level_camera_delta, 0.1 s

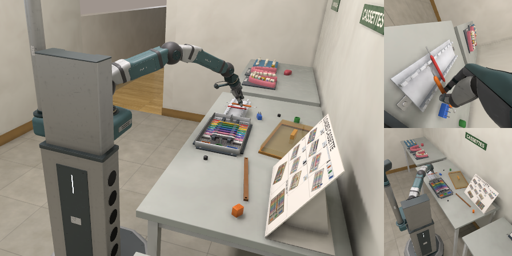R 317 586 1682, 42 88 -23, 33 9 94, 0, tips 15 36 124, 16 56 126, 6 45 63. Base. Camera 656, 3 41 91, 100 -7 0

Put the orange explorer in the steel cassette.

R500500500t501509497i501491497m500500500 B441500509
